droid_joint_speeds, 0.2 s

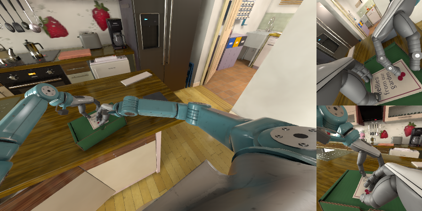R joints 55 25 -65 96 33 -45 81, 537 32 104, 6 68 -73, 100 2 9, 18, tips 15 30 124, 21 62 126, 4 63 125. L joints 72 5 -49 39 73 -66 -42, 626 51 96, 2 -3 -100, -47 88 -3, 40, tips 15 -19 124, 21 -74 125, 5 -74 125. Torso joints 473. Base. Head -32 43. Camera 95 -44 521, 63 -39 -68, -52 -85 0

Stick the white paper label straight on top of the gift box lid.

[0.04, 0.00, -0.07, -0.04, 0.10, -0.04, 0.03, 0.82, 0.000, 0.000, 0.000, 0.000, 0.000, 0.000, 0.000, 0.000, 0.000, 0.01, 0.00, 0.00, 0.00, 0.00, -0.01, 0.00, 0.58, 0.000, 0.000, 0.000, 0.000, 0.000, 0.000, 0.000, 0.000, 0.000, -0.005, 0.000, 0.000, 0.00, 0.00, 0.00]
